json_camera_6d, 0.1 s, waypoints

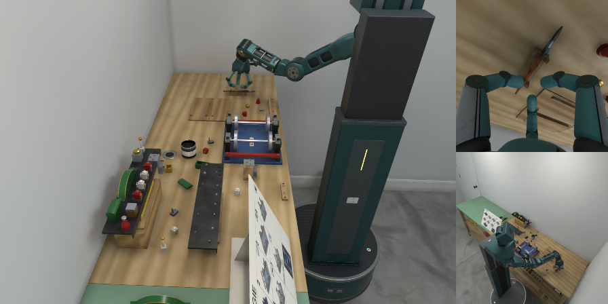R 50 -337 1865, -14 80 58, -3 58 -81, 33, tips 0 -25 137, 21 12 137, -22 12 137. Base. Camera 854, 1 -81 -58
{"arm": {"position": [0.050, -0.337, 1.865], "rotation": [0.989, 0.134, 0.055, -0.033, 0.582, -0.812], "gripper": 0.033, "thumb": [0.000, -0.025, 0.137], "index": [0.021, 0.012, 0.137], "middle": [-0.022, 0.012, 0.137]}, "base": [0.000, 0.000, 0.000]}

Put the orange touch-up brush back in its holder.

{"arm": {"position": [0.050, -0.365, 1.846], "rotation": [0.990, 0.132, 0.054, -0.033, 0.582, -0.813], "gripper": 0.033, "thumb": [0.000, -0.024, 0.137], "index": [0.021, 0.012, 0.136], "middle": [-0.021, 0.013, 0.136]}, "base": [0.000, 0.000, 0.001]}
